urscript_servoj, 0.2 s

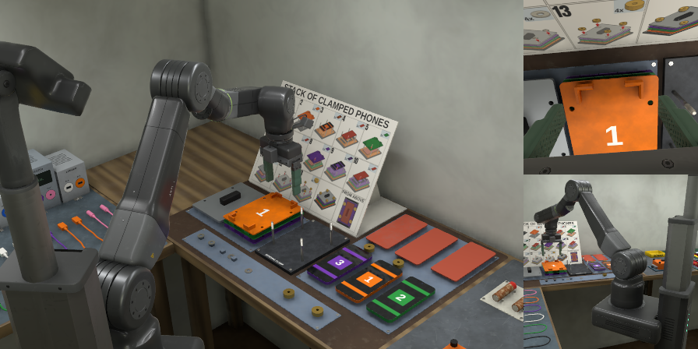R joints 15 56 53 0 71 26, 673 -233 95, 0 0 -100, -66 -75 0, 93. Torso joints 472. Camera -1004 -496 1038, 87 16 -47, 15 -99 -7
servoj([0.2640, 0.9695, 0.9316, -0.0018, 1.2420, 0.4556])
rq_move(39)
set_torso([0.472])

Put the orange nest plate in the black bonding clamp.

servoj([0.2625, 0.9753, 0.9306, -0.0007, 1.2330, 0.4566])
